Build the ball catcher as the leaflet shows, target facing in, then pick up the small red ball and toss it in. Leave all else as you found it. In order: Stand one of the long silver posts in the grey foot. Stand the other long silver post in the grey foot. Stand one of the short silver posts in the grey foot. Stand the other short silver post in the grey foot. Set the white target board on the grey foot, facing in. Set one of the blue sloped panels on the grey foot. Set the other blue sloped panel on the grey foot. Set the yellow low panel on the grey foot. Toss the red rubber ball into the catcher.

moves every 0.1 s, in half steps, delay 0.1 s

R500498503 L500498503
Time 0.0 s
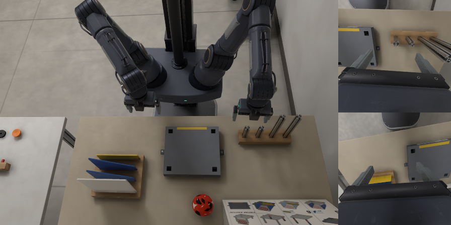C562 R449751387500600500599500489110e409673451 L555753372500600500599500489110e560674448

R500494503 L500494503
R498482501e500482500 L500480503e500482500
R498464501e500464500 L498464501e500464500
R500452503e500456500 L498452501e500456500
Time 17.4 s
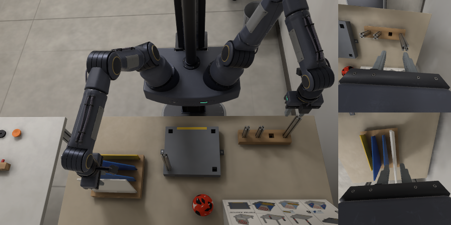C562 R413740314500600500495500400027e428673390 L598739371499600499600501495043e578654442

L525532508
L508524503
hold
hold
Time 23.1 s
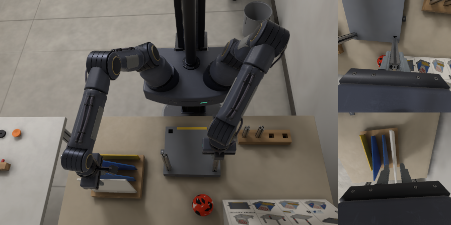C562 R413740314500600500495500400027e428672391 L519749335500600500600500495020e558662397

hold
hold
hold
L503498503
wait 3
L501504502
L501512502500498500500
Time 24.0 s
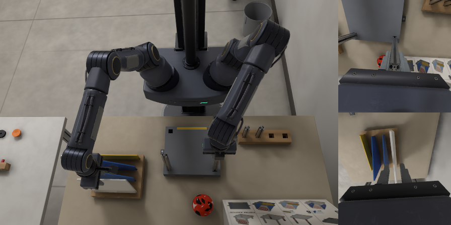C562 R413740314500600500495500400027e428673391 L519749335500600500600500495020e558662397

L503518503
L501520502
L500524503
L500530503
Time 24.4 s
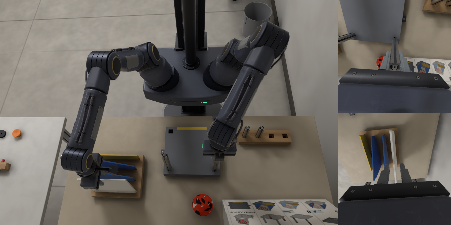C562 R413740314500600500495500400027e428673391 L519753335500600500600500496020e558663395

L500530503
L501526502
L501516502
hold
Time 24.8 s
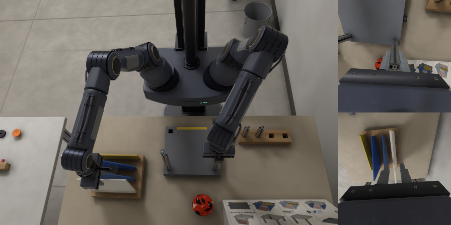C562 R413740314500600500495500400027e428672391 L519759335500600500600500496020e557664393

hold
hold
L503504503500500500520
hold
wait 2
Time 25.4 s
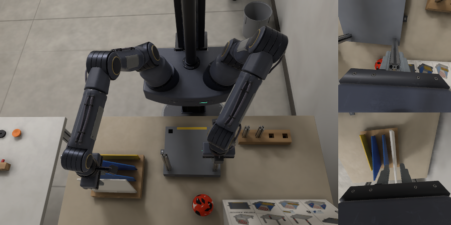C562 R413740314500600500495500400027e428673391 L519760335500600500600500496031e557664393

L500498503
hold
hold
hold
L501468502
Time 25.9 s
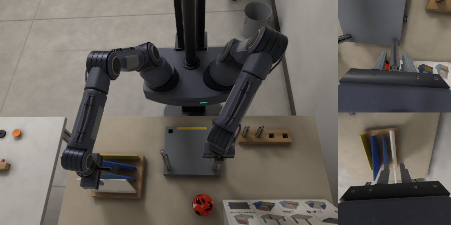C562 R413740314500600500495500400027e428673391 L519760335500600500600500496040e557664393

L501434502
L500412503
L502412506
L517428520
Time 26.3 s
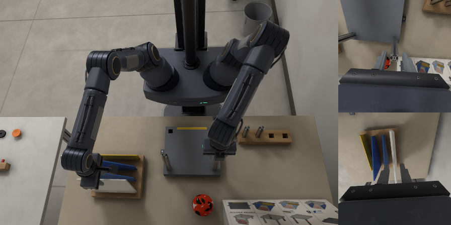C562 R413740314500600500495500400027e428672391 L519746335500600500600500496040e559661399

L535448538
L551494553500502500500
L561530561
L562550563
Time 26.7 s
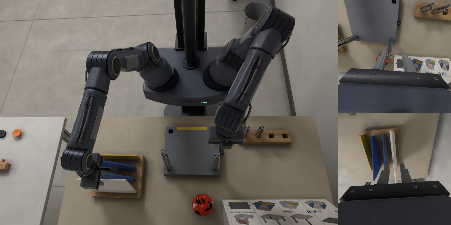C562 R413740314500600500495500400027e428673391 L528740343500600500600500495040e566657410

L560552564
L562552566
L560550564
L560550564
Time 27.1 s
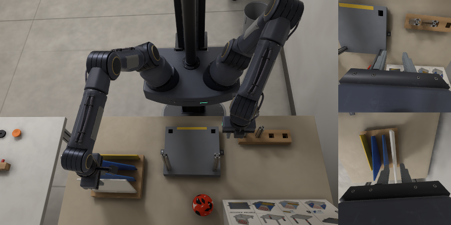C562 R413740314500600500495500400027e428673391 L541751357500600500600500495040e573655420

L560552564500502500503
L557550560
L550548552
L530544532
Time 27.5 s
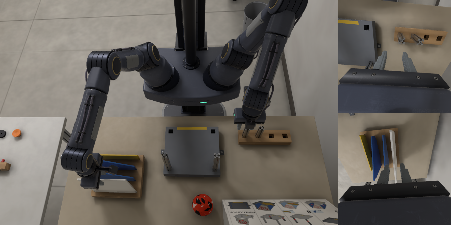C562 R413740314500600500495500400027e428673390 L553763370500600500600500494040e576654427

L513540515
L502524506
L500506503
hold
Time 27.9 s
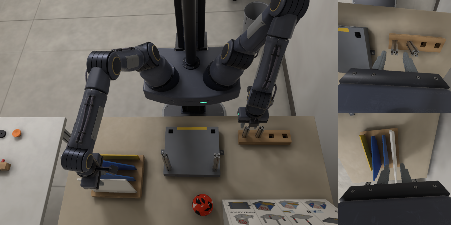C562 R413740314500600500495500400027e428673390 L556770373500600500600500494043e576655424

hold
hold
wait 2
L500522503
L500544503
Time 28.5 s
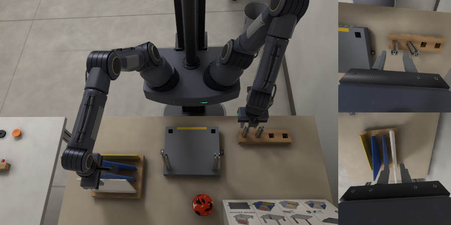C562 R413740314500600500495500400027e428673391 L556770373500600500600500494043e576655423

L500554503
L500554503
L500546503
L500538503
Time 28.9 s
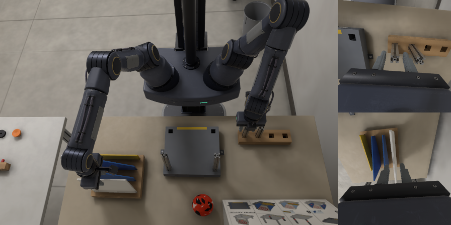C562 R413740314500600500495500400027e428673391 L556782373500600500600500494043e574658411

L501520502
L501506502
hold
L500498503500498500466
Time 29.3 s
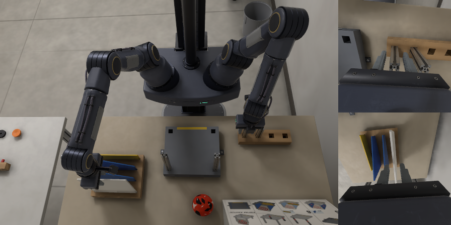C562 R413740314500600500495500400027e428673391 L556786373500600500600500494043e573659408

hold
L500498500500500500500
hold
L500500503
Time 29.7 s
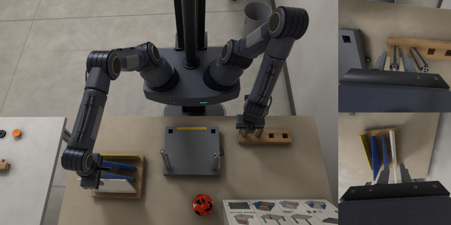C562 R413740314500600500495500400027e428673391 L556786373500600500600500495026e573659408

L500500503
hold
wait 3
L500472503
L500444503
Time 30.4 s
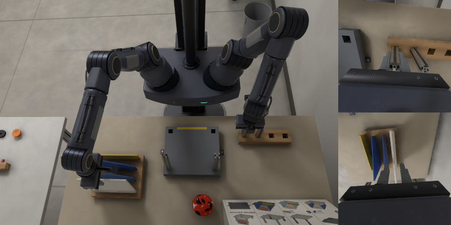C562 R413740314500600500495500400027e428673391 L556785373500600500600500495020e574658411

L495430504
L484434503
L453456506
L421480510
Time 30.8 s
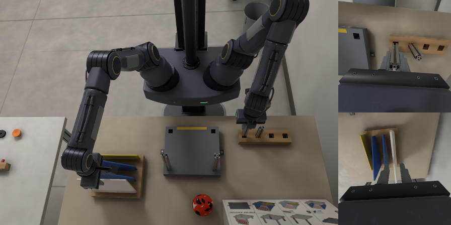C562 R413740314500600500495500400027e428673391 L553771373500600500600500495020e575655422

L404494511
L401498511
L400498512
L400498512
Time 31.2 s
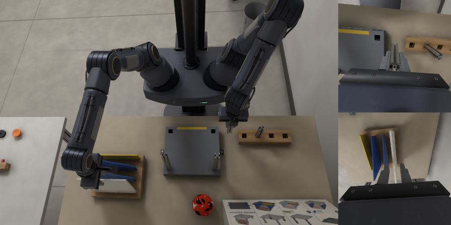C562 R413740314500600500495500400027e428673390 L533770375501600500600499495020e568655415

L398498514
L398498514
L398496514
L398496514
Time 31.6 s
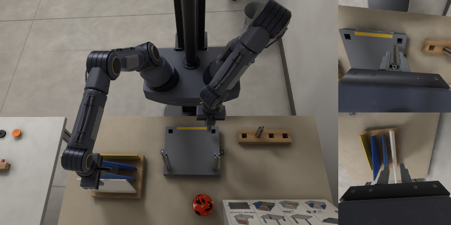C562 R413740314500600500495500400027e428673391 L511770378500600500600500495020e555656408

L400498512
L401498511
L403498513
L403498513
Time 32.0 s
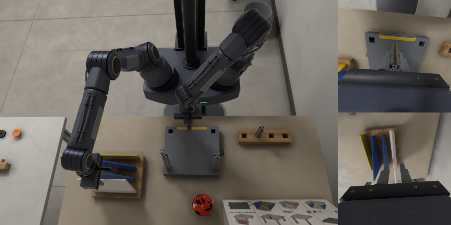C562 R413740314500600500495500400027e428673391 L488769380501600500600500495020e540658403

L417504511e439520481
L437514509e450522482
L466526506e463520484
L489530502e475516487
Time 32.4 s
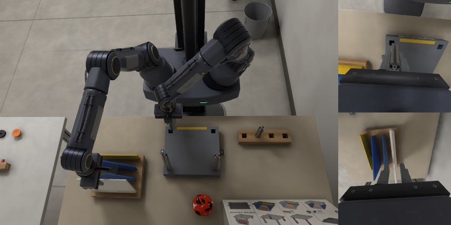C562 R413740314500600500495500400027e428673391 L472772382500600500600500495020e528663399

L501520502
hold
hold
hold
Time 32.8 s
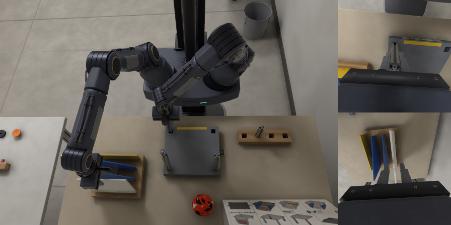C562 R413740314500600500495500400027e428673391 L471775382500600500600500495020e527664398

L501504502500498500500
L503512500
L503518500
L504520502
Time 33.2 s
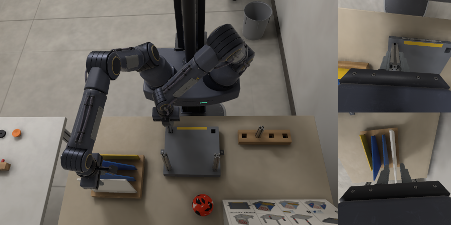C562 R413740314500600500495500400027e428673391 L471778382500600500600500496020e525665398

L503524500
L501528502
L501528502
L503524503
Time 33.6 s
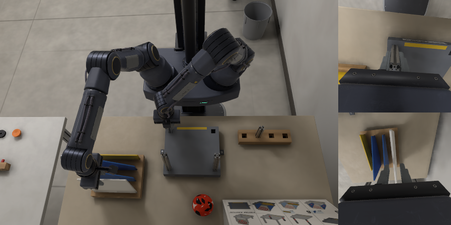C562 R413740314500600500495500400027e428673391 L471784382500600500600500496020e522667396

L503516503
hold
hold
L501502502500500500520
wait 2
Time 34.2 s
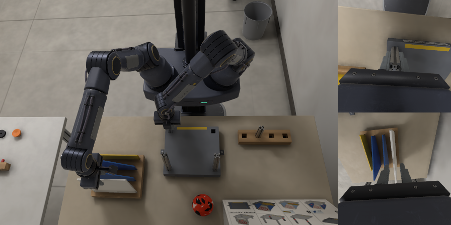C562 R413740314500600500495500400027e428673391 L471786382500600500600500496020e521668395

hold
hold
hold
hold
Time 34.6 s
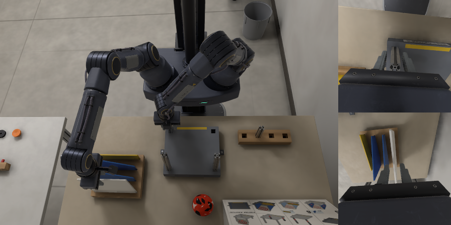C562 R413740314500600500495500400027e428673391 L471786382500600500600500496040e521668395

hold
L501466502
L501430502
L503410503
L507406502
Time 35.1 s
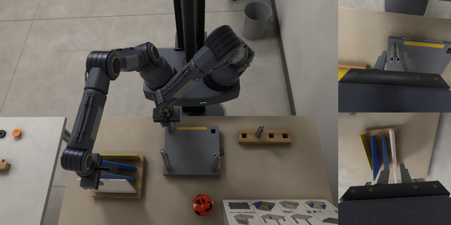C562 R413740314500600500495500400027e428673391 L471774382500600500600500496040e527663399

L528414499
L556430497
L583462495
L601488492
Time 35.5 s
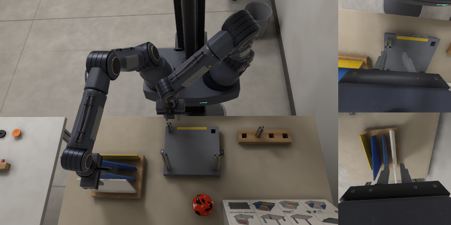C562 R413740314500600500495500400027e428673391 L482759381500600500600500496040e542657406

L608504491
L608506491
L605506494
L607506492
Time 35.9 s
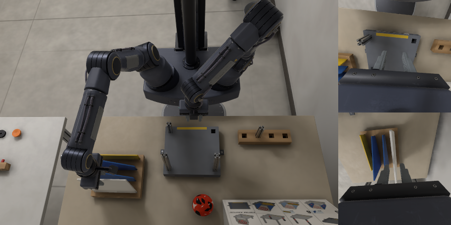C562 R413740314500600500495500400027e428673391 L505761379500600500600500496040e558654413

L608506491
L608506491
L604506492
L607506492
